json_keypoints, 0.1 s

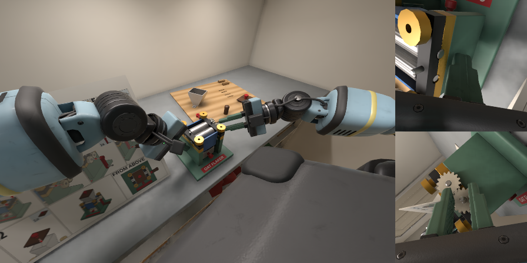R 381 -340 97, 63 70 -34, -51 4 -86, 19. L 407 -196 76, -5 -57 -82, 6 82 -57, 0. Base. Head -42 44. Camera 191 -54 386, 54 -48 -69, -67 -75 0
{"right": {"points": [305.4, -423.9, 138.0, 391.0, -340.9, 114.0, 371.1, -339.3, 80.5]}, "left": {"points": [413.2, -127.8, 174.6, 407.9, -187.8, 70.3, 406.6, -204.2, 81.7]}, "base": [0.0, 0.0, 0.000], "head": [-0.730, 0.767]}

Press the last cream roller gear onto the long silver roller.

{"right": {"points": [305.3, -423.9, 137.9, 389.2, -340.8, 111.0, 372.9, -339.4, 83.5]}, "left": {"points": [413.0, -129.4, 174.3, 407.7, -189.7, 70.2, 406.4, -206.2, 81.8]}, "base": [0.0, 0.2, 0.000]}
